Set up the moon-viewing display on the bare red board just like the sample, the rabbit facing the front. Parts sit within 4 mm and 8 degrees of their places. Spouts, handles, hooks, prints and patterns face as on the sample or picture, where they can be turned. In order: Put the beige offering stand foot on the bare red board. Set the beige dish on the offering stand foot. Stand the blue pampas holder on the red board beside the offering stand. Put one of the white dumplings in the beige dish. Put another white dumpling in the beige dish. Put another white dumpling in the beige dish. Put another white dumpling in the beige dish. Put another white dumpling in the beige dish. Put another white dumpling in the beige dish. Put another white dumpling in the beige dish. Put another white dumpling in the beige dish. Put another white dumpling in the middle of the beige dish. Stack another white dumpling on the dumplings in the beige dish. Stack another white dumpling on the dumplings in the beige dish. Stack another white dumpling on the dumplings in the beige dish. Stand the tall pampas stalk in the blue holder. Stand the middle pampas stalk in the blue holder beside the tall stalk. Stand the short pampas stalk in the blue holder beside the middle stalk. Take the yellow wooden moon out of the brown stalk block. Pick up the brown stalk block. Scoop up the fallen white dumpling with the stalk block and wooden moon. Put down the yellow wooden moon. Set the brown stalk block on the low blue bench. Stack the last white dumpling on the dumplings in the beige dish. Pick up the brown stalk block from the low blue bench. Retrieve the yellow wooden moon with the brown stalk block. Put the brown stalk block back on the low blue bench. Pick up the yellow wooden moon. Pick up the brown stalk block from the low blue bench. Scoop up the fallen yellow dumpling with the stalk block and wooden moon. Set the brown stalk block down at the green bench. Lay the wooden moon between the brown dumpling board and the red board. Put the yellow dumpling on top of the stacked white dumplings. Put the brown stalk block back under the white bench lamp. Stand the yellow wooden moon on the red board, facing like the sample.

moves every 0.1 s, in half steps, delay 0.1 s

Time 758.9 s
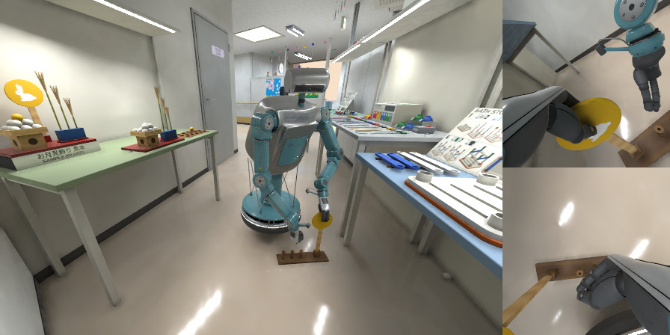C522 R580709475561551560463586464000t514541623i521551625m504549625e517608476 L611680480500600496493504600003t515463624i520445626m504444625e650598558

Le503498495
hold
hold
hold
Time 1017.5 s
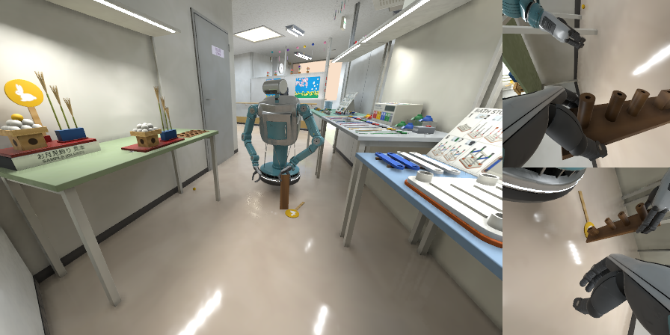C522 R508696659451584475578529445024t515527624i521566625m504566626e485603731 L578680624500565424600500501071t516495625i521407625m504412626e646595639

B457544458
B460540462
B465536467
B471530472
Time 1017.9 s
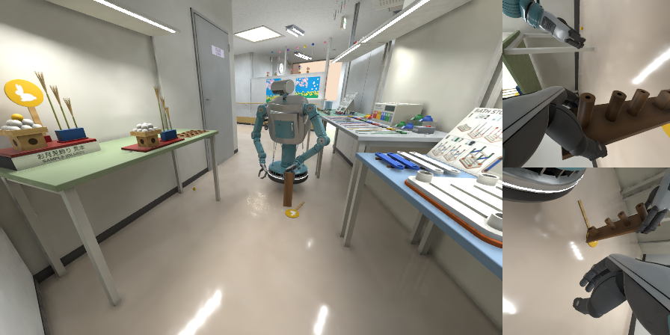C522 R524696678448583481570529435024t515527624i521566625m504566626e511603753 L589680634491565425599500488071t516495625i521407625m504412626e658595641

B477523478
B484515485
B492508492
hold
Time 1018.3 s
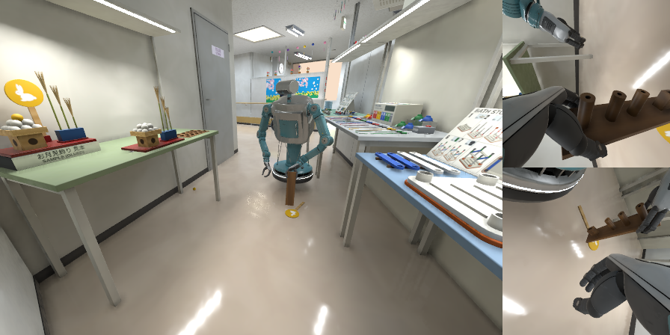C522 R533696687447583484566529431024t515527624i521566625m504566626e527603763 L595680639486565425598500482071t516496625i521407625m504412626e665595641

hold
hold
hold
L500500500
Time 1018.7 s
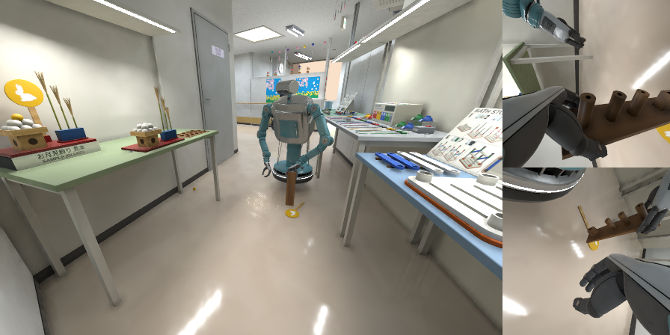C522 R533696687447583485566529431024t515527624i521566625m504566626e527603764 L595680639486565425598500482071t516495625i521407625m504412626e666595641

L498506498
L499510496t500476498i497523500m502502500
L499514494
L498518491
